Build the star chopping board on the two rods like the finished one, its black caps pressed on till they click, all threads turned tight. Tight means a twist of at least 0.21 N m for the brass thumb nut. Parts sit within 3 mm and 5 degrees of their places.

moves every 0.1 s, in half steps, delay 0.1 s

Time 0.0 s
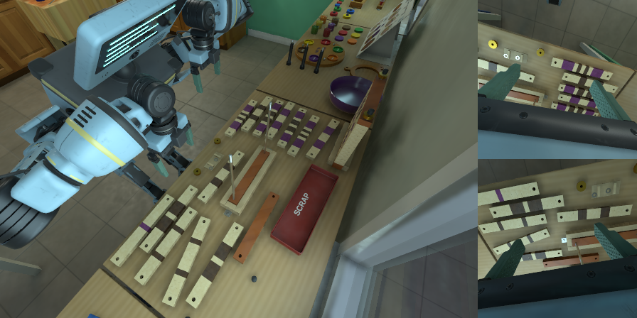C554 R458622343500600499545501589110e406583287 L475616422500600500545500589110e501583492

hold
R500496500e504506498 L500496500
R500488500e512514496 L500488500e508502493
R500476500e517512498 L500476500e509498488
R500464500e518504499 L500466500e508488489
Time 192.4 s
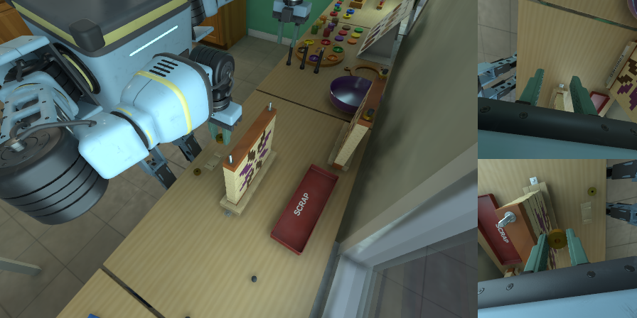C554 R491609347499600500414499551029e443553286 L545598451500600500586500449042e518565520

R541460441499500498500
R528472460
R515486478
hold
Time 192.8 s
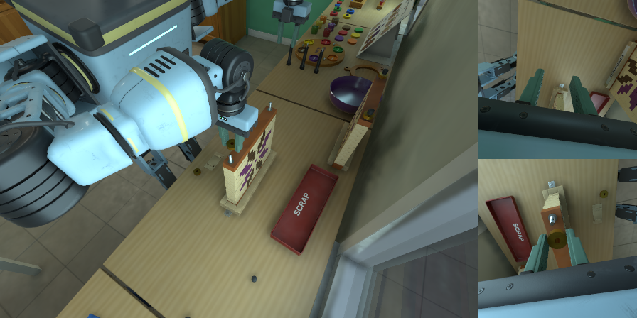C554 R498603337500600500414500551029e440551285 L545598451500600500586500449042e518564520

hold
hold
hold
R488504482
R476506465
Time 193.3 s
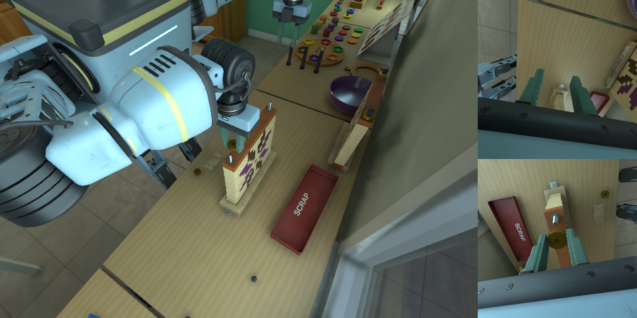C554 R498603337500600500414500551029e439551284 L545598451500600500586500449042e518564520

R483506477
R499506498
R506506506
R505506504
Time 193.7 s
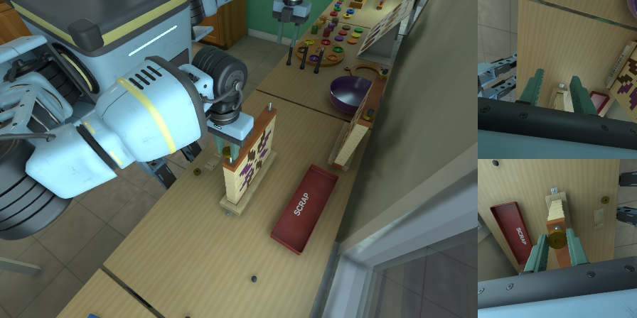C554 R495604333500600500414500551029e436552282 L544598451500600500586500449042e518564520

R501506502
R501506502
R501508502
R501508502
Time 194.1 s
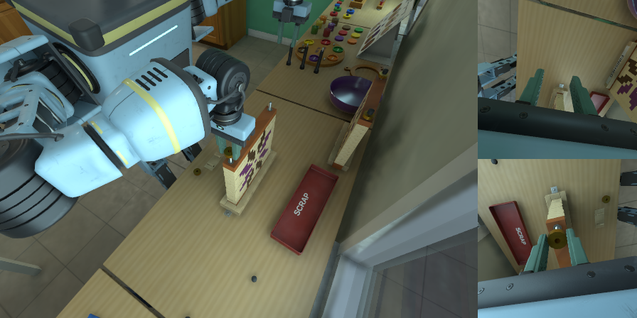C554 R496606334500600500414500551029e437553283 L545598451500600500586500449042e518564520

R500504500
hold
hold
hold
R500504500500468500500 L485512485
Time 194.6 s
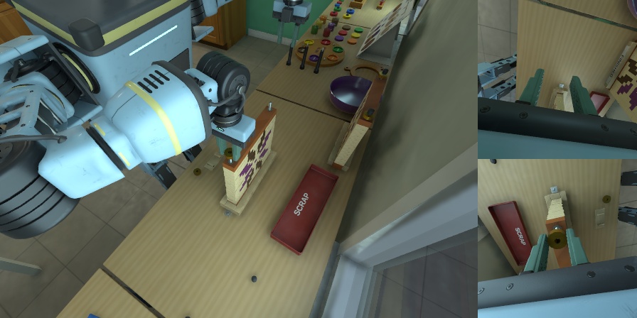C554 R496607334500600500414500551029e437553282 L545598451500600500586500449042e518564520

R500510500500436500500e501508497 L469526469
R502514499499424498500e501510497 L453542451
R502512499499422498500e501512497 L440550439
R500510500500424500500e501512497 L435552435
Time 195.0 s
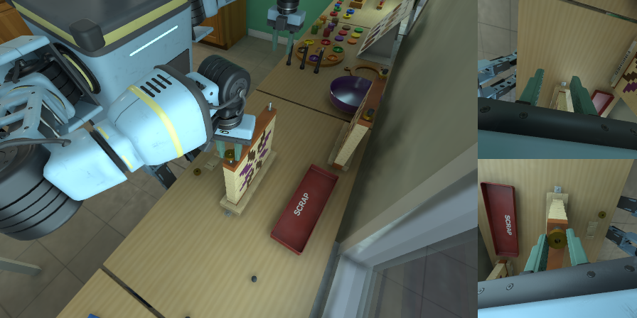C554 R496609334500600500400500507029e437556282 L537605443500600500586500449042e522565516

R500514500500424500500e501514497 L435554435e540502451
R502514499501422497500e501514497 L435556435e543502440
R502510499501428497500e499512498 L437554434500500500500
R500506500500456500500e500506500 L435554435
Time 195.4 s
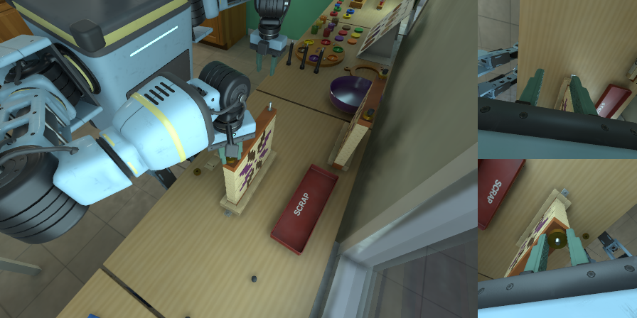C554 R496612334500600500413500451029e438558282 L522617428500600500586500449042e532566503

L435552435
R500502500500496500500 L435554435
L437554434
L437554434
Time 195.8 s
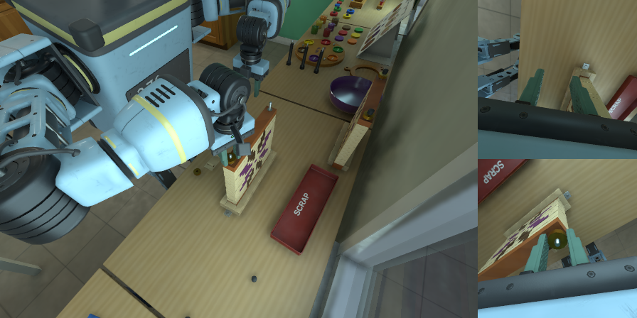C554 R496612334500600500420500441029e438558282 L508629414500600500586500449042e541572481

L437554434
L437554434
L437554434
L435554435500500500500
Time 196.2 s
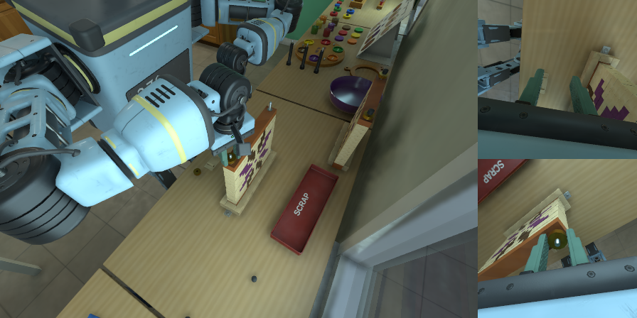C554 R496612334500600500420500440029e438558282 L493641399500600500586500449042e542582456

L435552435
L435552435
L437554434
L437554434e455540413
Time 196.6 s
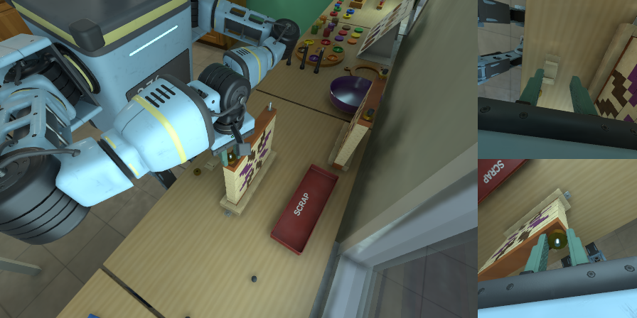C554 R496612334500600500420500440029e438558282 L479653385500600500586500449042e535592433

L435552435e451536418
L436552437
L441550441
L457536455
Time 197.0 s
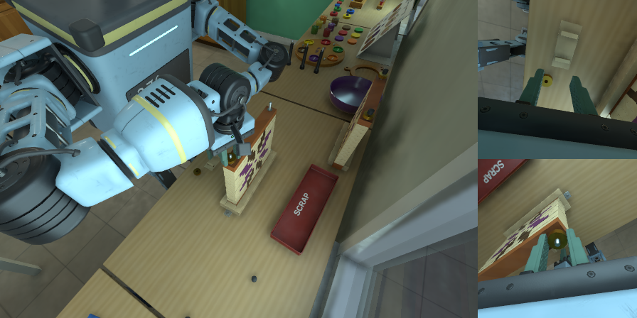C554 R496612334500600500420500440029e438558282 L465665371500600500586500449042e523601417

L472524470
L488510486
L495502496
hold
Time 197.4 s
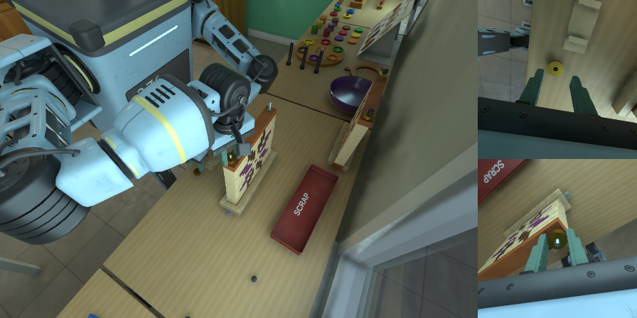C554 R496612334500600500420500440029e438558282 L459669365500600500586500449042e519603413

hold
L498518501
L496534502
L496540502
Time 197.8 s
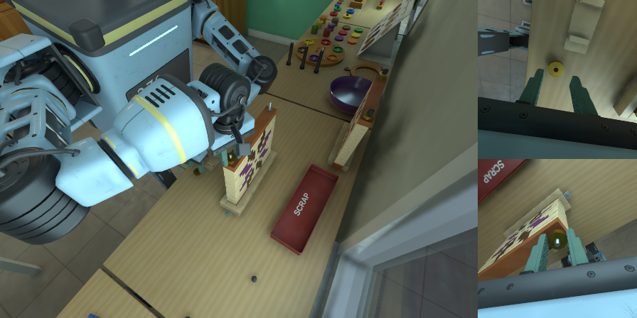C554 R496612334500600500420500440029e438558282 L459673365500600500586500449042e518605413

L500536500
L500528500
L500522500
L500512500
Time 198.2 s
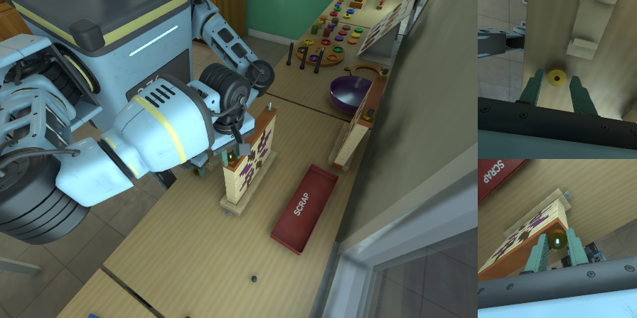C554 R496612334500600500420500440029e438558282 L459679366500600500586500449042e517608414

hold
L500500500
hold
L500500500500498500460
L500500500500500500460
L500500500500500500462
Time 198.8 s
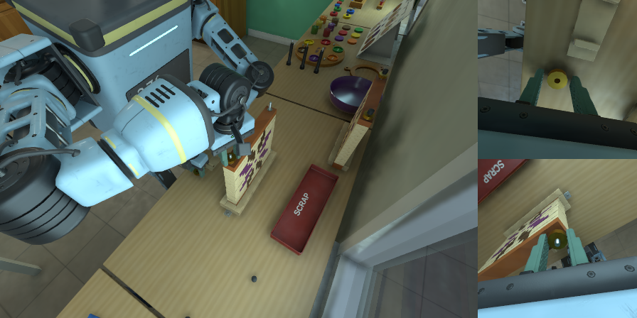C554 R496612334500600500420500440029e438558282 L459680366500600500586500449031e517609414

hold
L502496499
L502474499
L504448500
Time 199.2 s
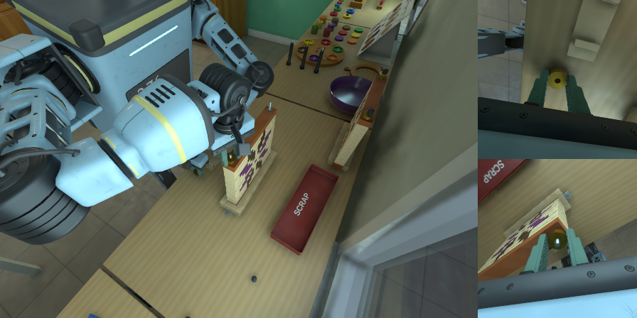C554 R496612334500600500420500440029e438558282 L459679366500600500586500449028e517608414

L518424504e528454501
L536408508
L552408513
L563412516
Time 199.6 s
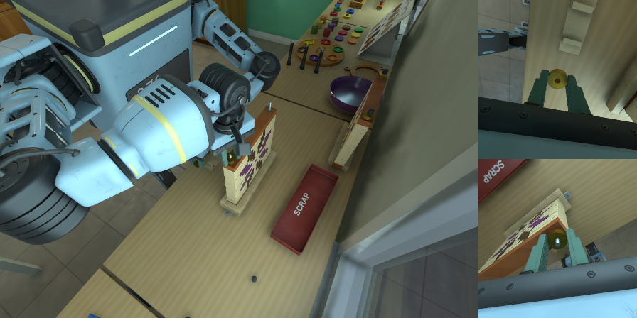C554 R496612334500600500420500440029e438558282 L464661367500600499586499449028e525597417

L568414516
L567414514
L567414514
L565414515
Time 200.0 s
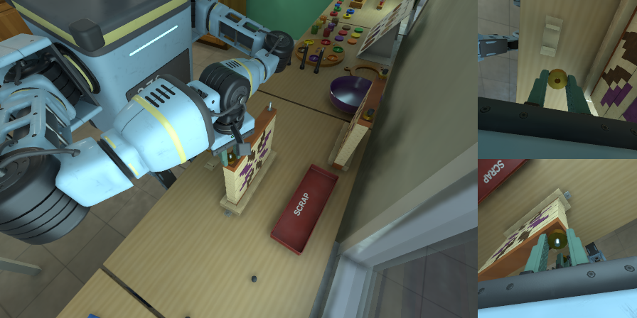C554 R496612334500600500420500440029e438558282 L479642370500600500586500450028e534585426

L568414516e529440546
L568414516e525440546
L567414514500502500500
L567416514
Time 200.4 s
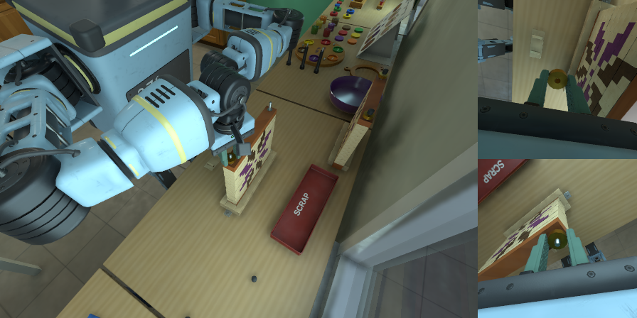C554 R496612334500600500420500440029e438559282 L494623373500600500586500449028e540573437

L569420515
L575426516
L583446519
L587466519
